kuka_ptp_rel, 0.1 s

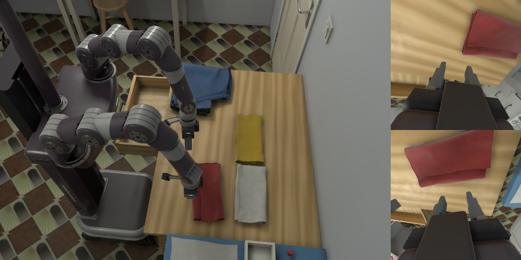R joints 6 61 -6 103 23 26 -36, 472 -193 924, -4 18 -98, 15 -97 -18, 50. L joints -19 53 8 103 -142 -15 171, 438 21 922, 2 -18 -98, 16 -97 18, 48. Torso joints 826. Base. Camera 560 -740 2140, -7 56 -83, 99 10 -1

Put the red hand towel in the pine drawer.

SET_base({forward 17.8, left -11.0, turn_left 0.00})
